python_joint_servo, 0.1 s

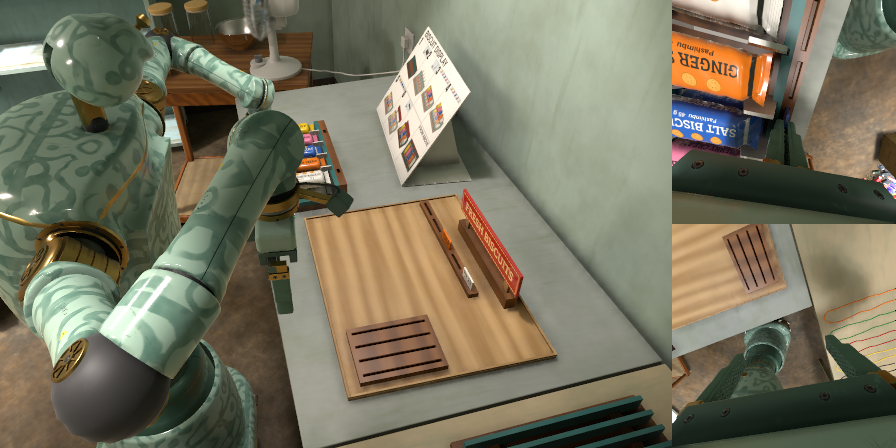R joints 141 57 -98 122 -102 126 -158, 370 -243 314, 0 0 -100, 0 -100 0, 110. L joints 83 96 -89 134 107 -97 -15, 315 412 59, -1 7 -100, -100 -10 0, 3. Torso joints 273. Base. Camera 410 -744 838, 5 75 -66, 99 -10 -3
right.servo_j([2.458, 1.002, -1.716, 2.123, -1.776, 2.190, -2.766])
right.gripper.move(0.110)
left.servo_j([1.457, 1.668, -1.551, 2.345, 1.863, -1.692, -0.254])
left.gripper.move(0.003)
torso.move(0.273)
base.move(0.000, 0.000, 0.000)

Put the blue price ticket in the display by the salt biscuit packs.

left.servo_j([1.453, 1.699, -1.565, 2.323, 1.859, -1.603, -0.348])
left.gripper.move(0.000)
